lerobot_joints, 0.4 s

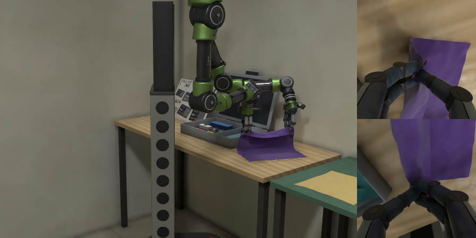R joints -40 -9 106 36 -78 118, 316 63 127, -1 1 -100, 19 -98 -1, 0, tips 0 -5 144, 12 6 146, -12 3 145. L joints -5 13 81 38 -83 106, 561 110 126, 0 1 -100, 19 -98 -1, 0, tips 0 7 144, 12 -5 146, -12 -4 146. Torso joints 774. Base. Camera -64 -2204 712, 1 97 -23, 100 -1 0
{"right_j1.pos": -40.4, "right_j2.pos": -8.5, "right_j3.pos": 106.4, "right_j4.pos": 35.5, "right_j5.pos": -77.6, "right_j6.pos": 118.3, "right_grip.pos": 0, "right_thumb_x.pos": 0.0, "right_thumb_y.pos": -5.2, "right_thumb_z.pos": 144.3, "right_index_x.pos": 11.5, "right_index_y.pos": 6.1, "right_index_z.pos": 146.2, "right_middle_x.pos": -11.5, "right_middle_y.pos": 3.2, "right_middle_z.pos": 145.1, "left_j1.pos": -5.3, "left_j2.pos": 13.3, "left_j3.pos": 81.3, "left_j4.pos": 38.0, "left_j5.pos": -83.2, "left_j6.pos": 105.7, "left_grip.pos": 0, "left_thumb_x.pos": 0.0, "left_thumb_y.pos": 7.0, "left_thumb_z.pos": 144.0, "left_index_x.pos": 11.5, "left_index_y.pos": -5.2, "left_index_z.pos": 145.6, "left_middle_x.pos": -11.5, "left_middle_y.pos": -3.7, "left_middle_z.pos": 145.9, "t1.pos": 774.4, "forward.pos": 0.0, "left.pos": 0.0, "turn_left.pos": 0.0}

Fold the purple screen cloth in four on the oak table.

{"right_j1.pos": -34.6, "right_j2.pos": -11.1, "right_j3.pos": 107.8, "right_j4.pos": 37.2, "right_j5.pos": -80.1, "right_j6.pos": 112.8, "right_grip.pos": 0, "right_thumb_x.pos": 0.0, "right_thumb_y.pos": 19.3, "right_thumb_z.pos": 129.4, "right_index_x.pos": 11.5, "right_index_y.pos": -14.6, "right_index_z.pos": 135.3, "right_middle_x.pos": -11.5, "right_middle_y.pos": -15.1, "right_middle_z.pos": 134.9, "left_j1.pos": -9.5, "left_j2.pos": 15.1, "left_j3.pos": 77.8, "left_j4.pos": 37.6, "left_j5.pos": -79.0, "left_j6.pos": 107.9, "left_grip.pos": 0, "left_thumb_x.pos": 0.0, "left_thumb_y.pos": -17.4, "left_thumb_z.pos": 129.0, "left_index_x.pos": 11.5, "left_index_y.pos": 14.5, "left_index_z.pos": 135.4, "left_middle_x.pos": -11.5, "left_middle_y.pos": 15.7, "left_middle_z.pos": 134.8, "t1.pos": 774.4, "forward.pos": 0.0, "left.pos": 0.0, "turn_left.pos": 0.0}
